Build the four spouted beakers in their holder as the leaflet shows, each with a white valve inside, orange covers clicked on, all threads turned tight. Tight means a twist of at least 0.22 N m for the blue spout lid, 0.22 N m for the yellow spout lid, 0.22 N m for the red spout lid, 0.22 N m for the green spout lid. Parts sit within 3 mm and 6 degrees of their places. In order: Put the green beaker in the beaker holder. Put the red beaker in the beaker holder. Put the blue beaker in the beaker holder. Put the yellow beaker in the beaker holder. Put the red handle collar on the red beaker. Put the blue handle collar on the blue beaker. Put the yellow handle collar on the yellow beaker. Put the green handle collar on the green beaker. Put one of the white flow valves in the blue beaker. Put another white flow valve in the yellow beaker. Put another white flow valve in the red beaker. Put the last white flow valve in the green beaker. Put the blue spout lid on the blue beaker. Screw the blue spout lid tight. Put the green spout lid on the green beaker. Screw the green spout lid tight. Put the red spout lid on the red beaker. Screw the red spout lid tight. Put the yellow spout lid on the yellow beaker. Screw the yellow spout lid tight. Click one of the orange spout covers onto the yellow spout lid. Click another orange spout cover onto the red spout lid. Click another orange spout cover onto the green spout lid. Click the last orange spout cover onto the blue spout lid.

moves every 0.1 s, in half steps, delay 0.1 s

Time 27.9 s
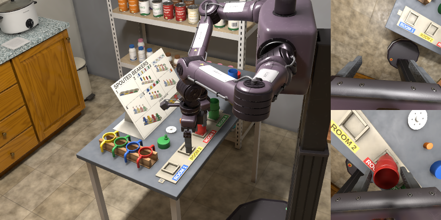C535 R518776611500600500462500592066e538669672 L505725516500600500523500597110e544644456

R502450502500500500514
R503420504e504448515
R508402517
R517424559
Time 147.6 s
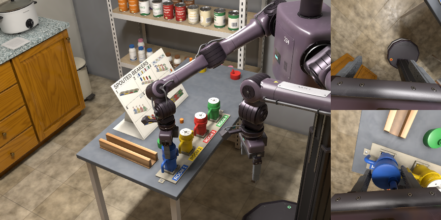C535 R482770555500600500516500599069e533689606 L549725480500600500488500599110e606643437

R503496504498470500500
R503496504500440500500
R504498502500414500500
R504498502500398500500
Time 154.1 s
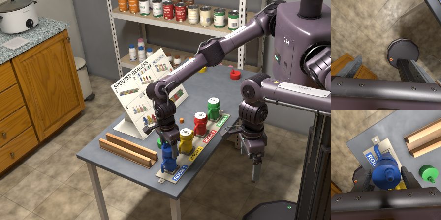C535 R482771555500600500428500570069e532686606 L549725480500600500488500599110e606644437

R504498502500386500500
R503498504500386500500
R503498504500386500500
R503498504500386500500e495478491
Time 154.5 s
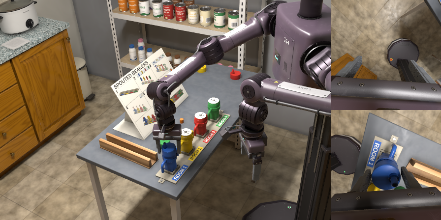C535 R482771555500600500400500490069e531683606 L549725480500600500488500599110e606644437

R504498502500386500500
R504496502500386500500
R504498502500386500500
R504498502500388500500
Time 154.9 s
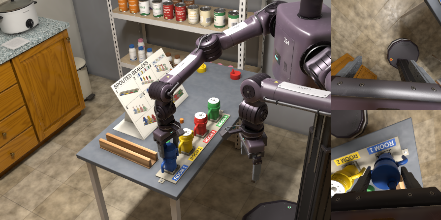C535 R482771555500600500444501417069e529679606 L549725480500600500488500599110e606644437

R504498502498386500500
R504498502498386500500
R503498504500390500500
R504498502500402500500
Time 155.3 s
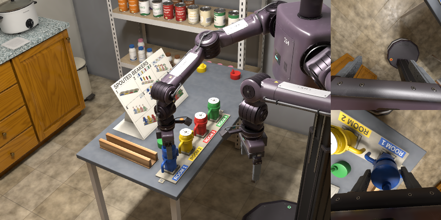C535 R482771555500600500526500403069e529675606 L549725480500600500488500599110e606644437

R502496502500424500483
R503498504500458500500
R503498504500486502500
hold
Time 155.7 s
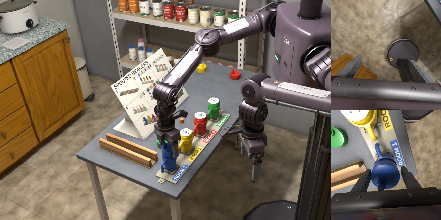C535 R482771555500600501567500425066e528673605 L549725480500600500488500599110e606644437

hold
hold
R504498502500502500492
R504498502500508500500
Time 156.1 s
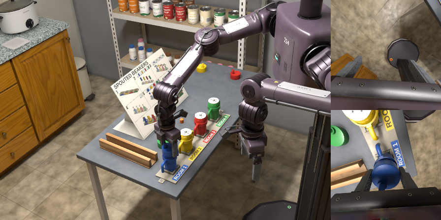C535 R482771555500600500566500425058e528673605 L549725480500600500488500599110e606644437

R504498502500518500500
R504498502498538500500
R504498502498558500500
R504498502500580500500
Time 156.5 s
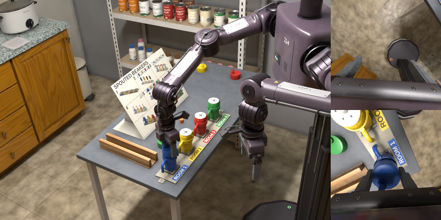C535 R482771555500600500543500410058e528674606 L549725480500600500488500599110e606644437

R504498502500598500500
R504498502500604500500
R504498502498606500500
R504498502498606502500
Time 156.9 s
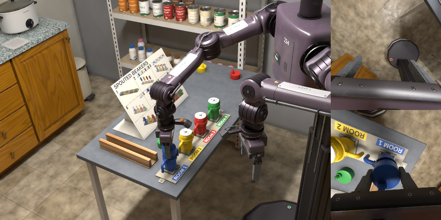C535 R482771555500600501478501402058e529677606 L549725480500600500488500599110e606644437

R504498502500606500500
R504498502500606500500
R504498502500606500500
R504498502498606500500
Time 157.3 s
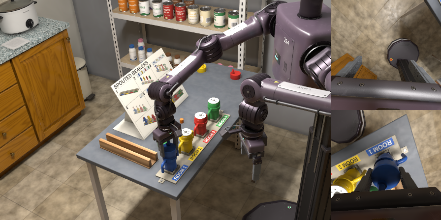C535 R481771555500600501410500457058e530682606 L549725480500600500488500599110e606644437

R506498503498608500500
R506498503498608500500
R506498503500606500500
R504498502500606500500
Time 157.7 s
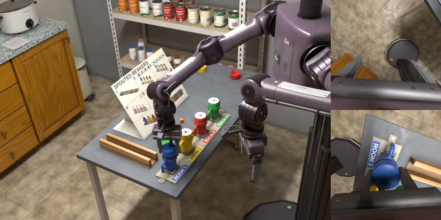C535 R482771555500600500407500537058e531685606 L549725481500600500488500599110e606644437

R504498502498606500500
R504498502498606500500
R504498502498604500500
R506498503498590500500e501500492
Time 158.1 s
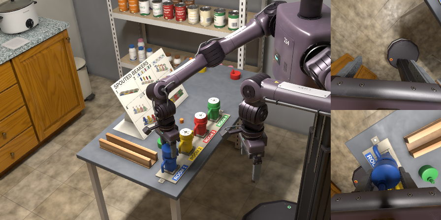C535 R482771555500600500462500592058e533688606 L549725480500600500488500599110e606644437

R504496502498570500500
R504496502500548500500
R504496501500530500500
hold
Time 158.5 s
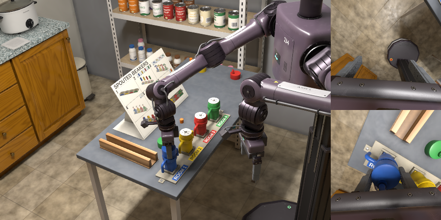C535 R482771555500600501498499600058e533688606 L549725480500600500488500599110e606644437

R504498502498508500500
hold
hold
R504498502498506500515
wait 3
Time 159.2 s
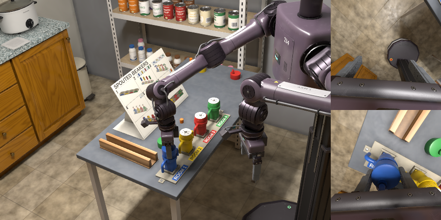C535 R482771555500600501499499600058e533688606 L549725480500600500488500599110e606644437

hold
hold
hold
hold
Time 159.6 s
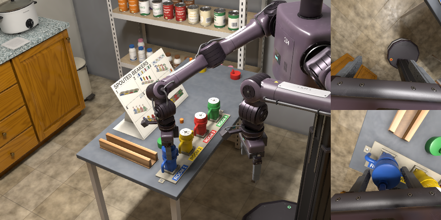C535 R482771555500600500502500600073e533688606 L549725480500600500488500599110e606644437

hold
hold
R503496504
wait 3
R504476502
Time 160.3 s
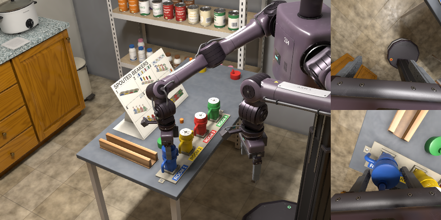C535 R482771555500600500502500600073e533688607 L549725480500600500488500599110e606644437

R502448500500498502511e481458506
R501420506500488502500e467416520
R501408520500472500500e466400528
R498436546500448498500e475412537
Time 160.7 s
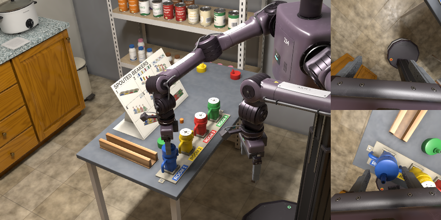C535 R481758555499600500495500600073e527674613 L549725480500600500488500599110e606644437

R493474570500428498500e484428546
R490506575500418498500e491442539
R491526569500414500500e494456530
R492534562500414500500
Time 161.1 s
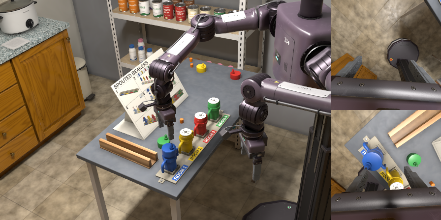C535 R479755569500600500443500582084e525660623 L549725481500600500488500599110e606644437

R493534558500414500500
R493536556500412500500
R493536558500412500500
R493538558500414500500
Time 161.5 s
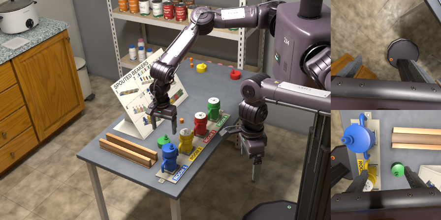C535 R477763581500600500405501530084e525660628 L549725480500600500488500599110e607644437

R491542557500414502500
R491548557500416502500e502526512
R493552552500424500500e501540506
R497548538500442500500e502542500
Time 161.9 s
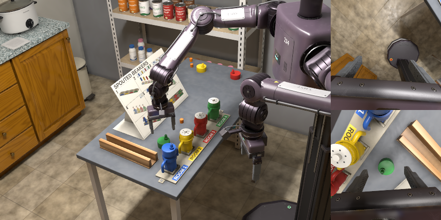C535 R475773593500600500406500467084e526664632 L549725480500600500488500599110e607644437

R499538522500460502500e501536496
R501520510500480502500e501522494
R503506504
R504498502500500500500
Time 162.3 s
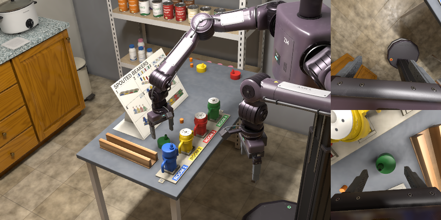C535 R474780597500600500417500444084e526668632 L549725481500600500488500599110e607644437

hold
hold
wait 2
R502500500
hold
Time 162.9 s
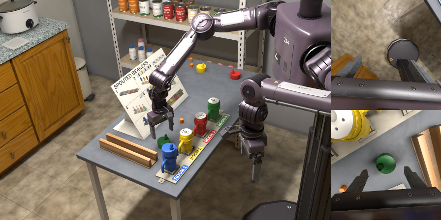C535 R474780597500600500417500444084e526668632 L549725480500600500488500599110e606644437

hold
R502498502
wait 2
R504514502500486500500
R504534502500474500500
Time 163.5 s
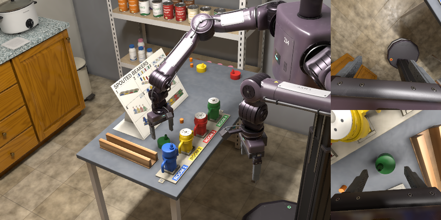C535 R474782597500600500419500441084e526669631 L549725480500600500488500599110e606644437

R504554502500476500500e506550470
R502562502500484502500
R503552504500492502500
R504532502e509538479
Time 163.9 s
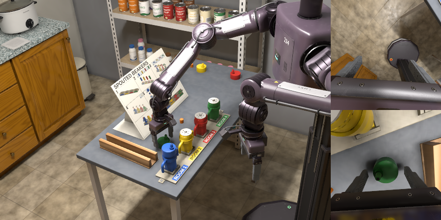C535 R474794597500600500428500431084e528679626 L549725480500600500488500599110e607644437

R504514502500500500500e508528485
hold
hold
R504498502500500500468
hold
